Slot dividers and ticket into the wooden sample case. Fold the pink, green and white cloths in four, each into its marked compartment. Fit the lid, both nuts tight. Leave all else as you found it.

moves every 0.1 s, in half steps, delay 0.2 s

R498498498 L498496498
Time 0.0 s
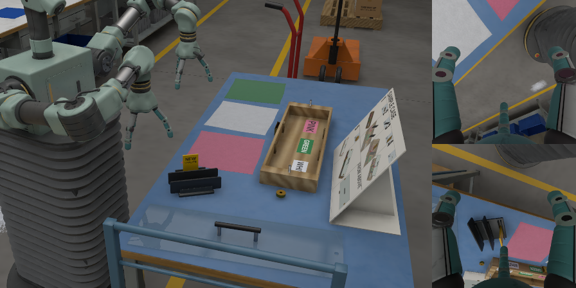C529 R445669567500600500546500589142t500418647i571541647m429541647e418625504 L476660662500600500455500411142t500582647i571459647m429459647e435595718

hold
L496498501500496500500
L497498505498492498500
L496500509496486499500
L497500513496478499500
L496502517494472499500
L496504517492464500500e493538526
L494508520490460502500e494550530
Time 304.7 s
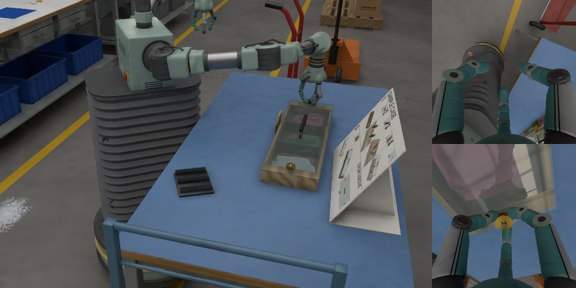C529 R600689679500600500468500595026t500480646i521503646m486515646e545629634 L488650799500600500583500556055t500536646i531483647m469483646e431613832

Rt500495500i503506500m493501500
Rt500495500i504507500m492500500
Rt500495501i504508501m494499501
Rt500496501i503508501m497498501
Rt500496501i501508501
hold
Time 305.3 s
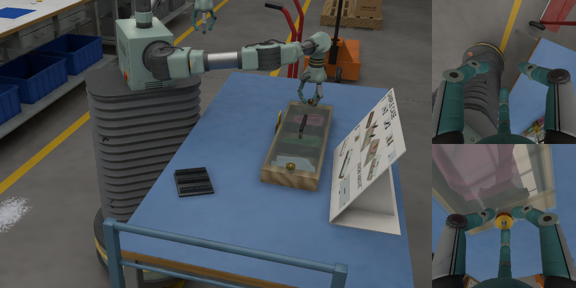C529 R600689679500600500468500595037t500474646i524510646m478515646e545629635 L488650799500600500583500556055t500536646i531483647m469483646e431613832

Ri500504501m500499500
Rt500501500i501500500m501499499
Rt500506498i495495498m506496497
Rt500511497i489491496m512493495
Rt500512496i486490494m514491494
R498496498t500493501i505502502m492504502
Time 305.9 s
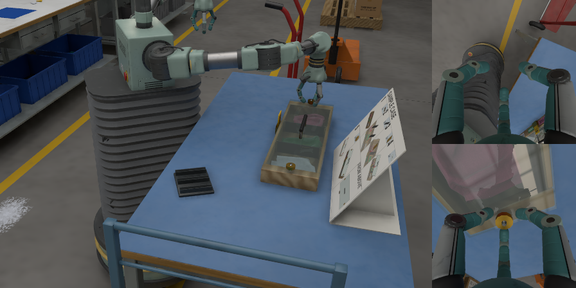C529 R600689679500600500468500595038t500473646i524516646m478513646e545629635 L488650799500600500583500556055t500536646i531483647m469483646e431613832

R497484497t500489502i509505503m489506503
R495470497t500488502i511506503m488507503
R491448496t500496501i505503501m494503501
R480428494t500497500i504502500m497502500
R461416488t500494500i506504500m495503499
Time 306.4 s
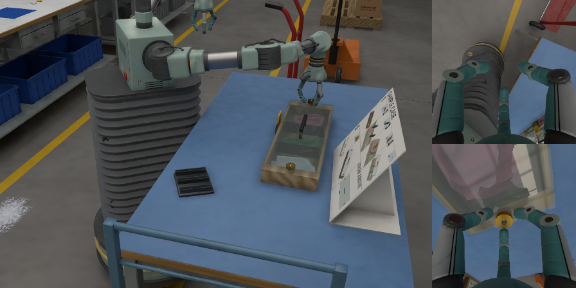C529 R600688679500600500468500595044t500470646i525514646m474515647e545628634 L488650799500600500583500556055t500536646i531483647m469483646e431613832

R437414483m495503500
R415420476
R400428473
R395434472
R398440473
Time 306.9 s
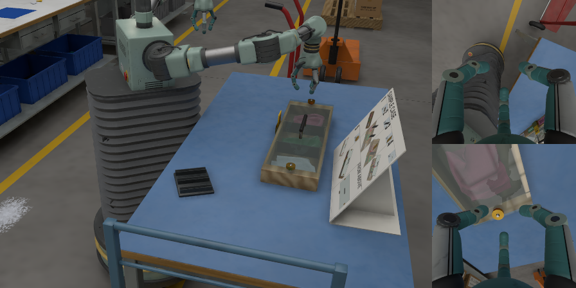C529 R592672677500600500468500595059t500463646i532519647m468519647e542618626 L488650799500600500583500556055t500536646i531483647m469483646e431613832

R415452478
R437464483
R461478490
hold
hold
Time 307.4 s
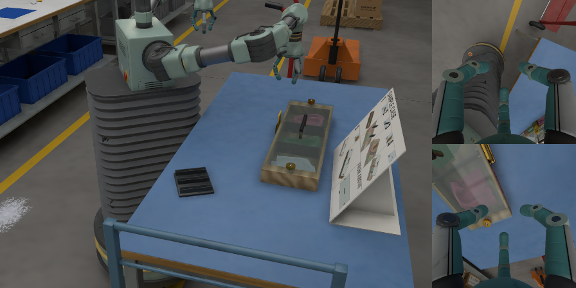C529 R573661672500600500468501595060t500462646i533519647m467519647e536612612 L488650799500600500583500556055t500536646i531483647m469483646e431613832

hold
hold
hold
hold
hold
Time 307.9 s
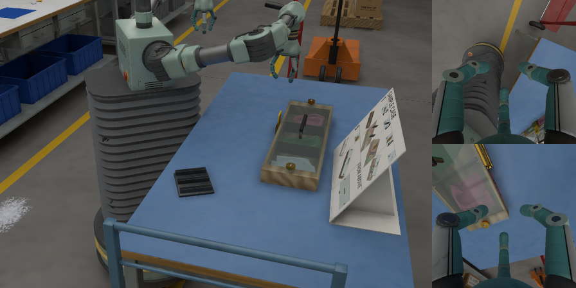C529 R571660672500600500468500595060t500462646i533519647m467519647e536611611 L488650799500600500583500556055t500536646i531483647m469483646e431613832

hold
hold
hold
hold
hold
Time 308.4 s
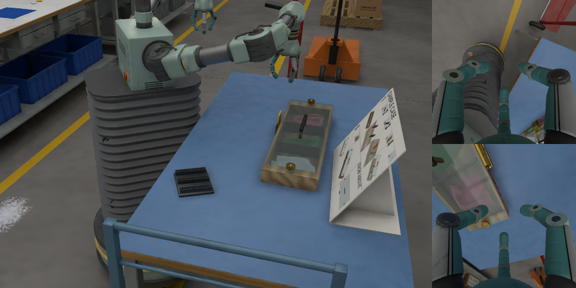C529 R571660672500600500468500595060t500462646i533519647m467519647e536611611 L488650799500600500583500556055t500536646i531483647m469483646e431613832

done
